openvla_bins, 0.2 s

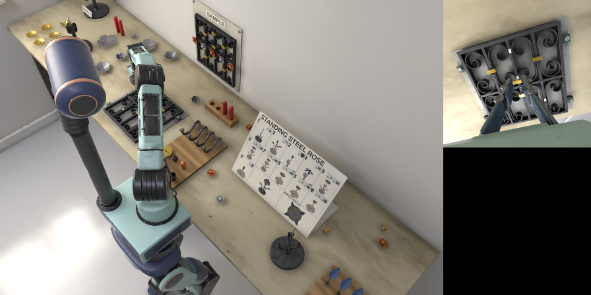R -349 -221 1931, 1 62 79, 67 58 -46, 22. Base. Camera 1468, 0 -60 -80

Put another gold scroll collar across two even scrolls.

127 129 132 128 128 128 0 128 128 128
